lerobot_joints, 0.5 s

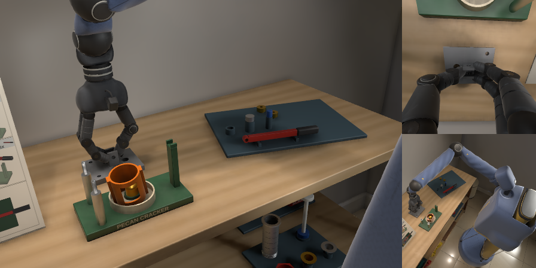R joints 117 -12 -116 82 -61 31 96, 711 311 49, -2 2 -100, 1 100 2, 15, tips 0 -19 175, 15 18 177, -15 18 177. Torso joints 571. Camera -75 464 481, 79 -40 -46, -47 -88 -4
{"j1.pos": 116.8, "j2.pos": -11.6, "j3.pos": -115.5, "j4.pos": 81.6, "j5.pos": -61.1, "j6.pos": 30.9, "j7.pos": 95.8, "grip.pos": 10, "thumb_x.pos": 0.0, "thumb_y.pos": -18.9, "thumb_z.pos": 175.3, "index_x.pos": 15.2, "index_y.pos": 18.2, "index_z.pos": 176.9, "middle_x.pos": -15.2, "middle_y.pos": 18.3, "middle_z.pos": 177.0, "t1.pos": 570.6}

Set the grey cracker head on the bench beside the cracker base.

{"j1.pos": 116.6, "j2.pos": -11.5, "j3.pos": -115.6, "j4.pos": 81.7, "j5.pos": -61.0, "j6.pos": 30.8, "j7.pos": 95.7, "grip.pos": 16, "thumb_x.pos": 0.0, "thumb_y.pos": -24.9, "thumb_z.pos": 175.5, "index_x.pos": 15.2, "index_y.pos": 24.1, "index_z.pos": 177.2, "middle_x.pos": -15.2, "middle_y.pos": 24.4, "middle_z.pos": 177.4, "t1.pos": 570.3}
